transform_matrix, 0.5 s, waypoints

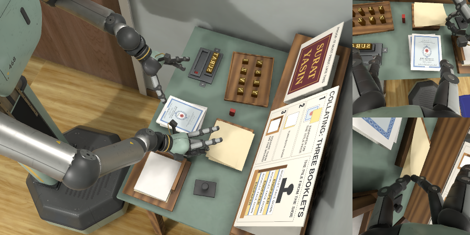R 639 26 59, 77 29 -56, 47 34 82, 0, tips 0 -10 146, 23 101 131, 0 6 148, -23 101 131. L 475 216 137, 66 -13 -74, -19 -98 0, 126, tips 0 76 145, 23 -102 129, 0 -74 147, -23 -102 129. Base. Camera 738 -511 1413, -15 42 -90, 96 27 -4
right matrix: -0.430 0.468 0.772 0.639 0.894 0.339 0.292 0.026 -0.125 0.816 -0.564 0.059; gripper: 0.000; thumb: 0.000 -0.010 0.146; index: 0.023 0.101 0.131; middle: 0.000 0.006 0.148; ring: -0.023 0.101 0.131
left matrix: 0.725 -0.193 0.661 0.475 -0.141 -0.981 -0.132 0.216 0.674 0.003 -0.739 0.137; gripper: 0.126; thumb: 0.000 0.076 0.145; index: 0.023 -0.102 0.129; middle: 0.000 -0.074 0.147; ring: -0.023 -0.102 0.129
base: 0.000 0.000 0.000

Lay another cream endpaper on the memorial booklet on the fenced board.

right matrix: -0.390 0.395 0.832 0.661 0.918 0.237 0.318 0.046 -0.072 0.888 -0.455 0.123; thumb: 0.000 -0.001 0.143; index: 0.023 0.096 0.135; middle: 0.000 -0.007 0.142; ring: -0.023 0.097 0.135
left matrix: 0.725 -0.193 0.661 0.475 -0.141 -0.981 -0.132 0.216 0.674 0.002 -0.738 0.137; index: 0.023 -0.102 0.130; ring: -0.023 -0.102 0.130
